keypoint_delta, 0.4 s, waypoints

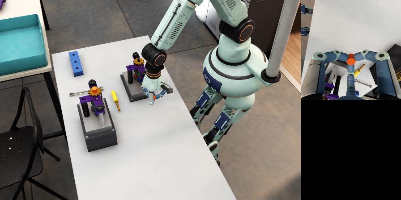R 18 1020 915, 0 100 -1, -95 -1 -31, 15, tips 0 -15 132, 14 8 131, -13 7 132. Base. Camera 1147, 0 75 67, 100 -1 0

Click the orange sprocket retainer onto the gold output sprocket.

R460452636486500497513500506t500510493i484491488m515491489 B500500500
